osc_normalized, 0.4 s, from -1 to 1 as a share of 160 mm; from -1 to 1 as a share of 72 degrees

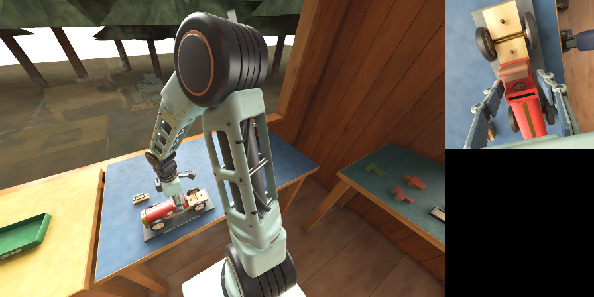R 382 116 84, 1 1 -100, -100 -1 -1, 66. Base. Camera -5 97 677, 68 -34 -65, -45 -89 0

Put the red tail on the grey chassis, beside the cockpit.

[-0.001, -0.012, 0.237, 0.000, 0.000, 0.000, 0.04, 0.000, 0.000, 0.000]
